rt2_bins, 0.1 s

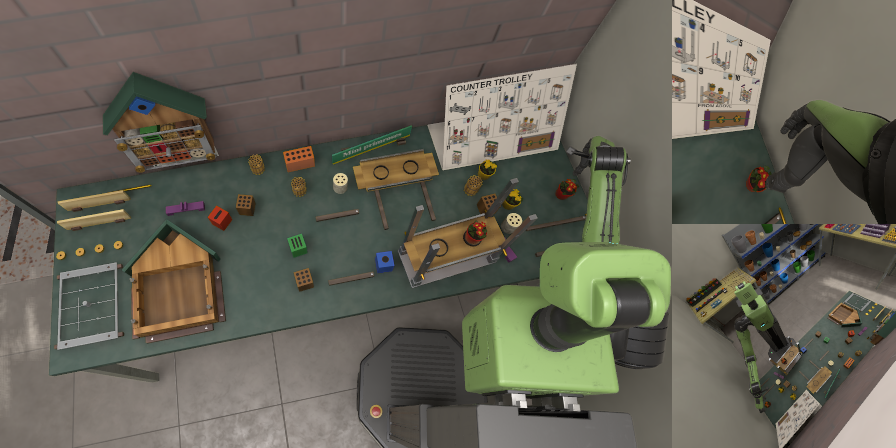R 636 -355 213, 7 -3 -100, 85 -51 8, 70, tips 15 4 124, 23 89 126, 6 89 126, -10 40 66. Base. Camera -89 326 1381, 38 3 -92, 6 -100 -1

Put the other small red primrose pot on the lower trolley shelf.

0 127 122 112 127 130 128 69 128 128 128 128 128 128 128 128 128 128 128 128 128 128 128
